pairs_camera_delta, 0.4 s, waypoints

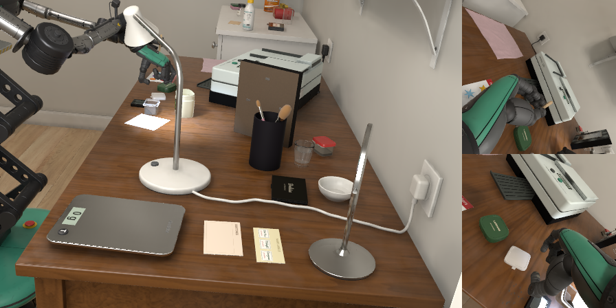R -234 -219 1616, -8 88 47, 98 -2 19, 26, tips 15 18 110, 16 75 110, 6 44 73, -10 40 65, -21 40 58. L -248 -386 1764, 69 38 -62, -68 5 -73, 0, tips 14 -41 124, 23 -53 125, 7 -54 125, -11 -43 56, -22 -42 51. Base. Camera 529, 9 -91 -41

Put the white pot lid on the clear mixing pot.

R: position x=+5 y=+7 z=+22 rotation rx=-3.2 ry=-2.9 rz=-0.8 grip=+5 thumb thumb_x=+0 thumb_y=-3 thumb_z=-2 index index_x=+0 index_y=+4 index_z=-2 middle middle_x=+0 middle_y=+0 middle_z=+1 ring ring_x=+0 ring_y=+0 ring_z=+1 little little_x=+0 little_y=-1 little_z=+2 | L: position x=+0 y=+0 z=+0 thumb thumb_x=+2 thumb_y=-17 thumb_z=-7 index index_x=-1 index_y=+8 index_z=-3 middle middle_x=-1 middle_y=+8 middle_z=-5 ring ring_x=+0 ring_y=+0 ring_z=+0 little little_x=+0 little_y=+0 little_z=+0 | base forward=+0 left=+0 turn_left=+0.0
